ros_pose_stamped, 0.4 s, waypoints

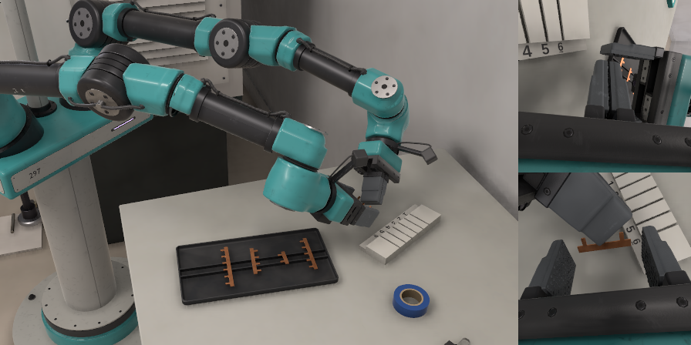R 885 75 73, 36 75 -56, 90 -43 0, 71. L 903 99 87, 27 -79 -55, -31 -62 72, 1. Camera 1265 -771 798, -48 66 -58, 81 59 0
right_pose: {position: {x: 0.8845, y: 0.0749, z: 0.0726}, orientation: {x: -0.748, y: -0.469, z: -0.396, w: 0.251}}
right_gripper: {position: 0.0707}
left_pose: {position: {x: 0.9032, y: 0.0992, z: 0.0868}, orientation: {x: 0.878, y: -0.084, z: 0.195, w: 0.430}}
left_gripper: {position: 0.0005}

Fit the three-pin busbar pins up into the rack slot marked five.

right_pose: {position: {x: 0.8832, y: 0.0626, z: 0.0788}, orientation: {x: -0.755, y: -0.459, z: -0.399, w: 0.245}}
right_gripper: {position: 0.0940}
left_pose: {position: {x: 0.9179, y: 0.1112, z: 0.0921}, orientation: {x: 0.899, y: -0.113, z: 0.220, w: 0.362}}
left_gripper: {position: 0.0000}
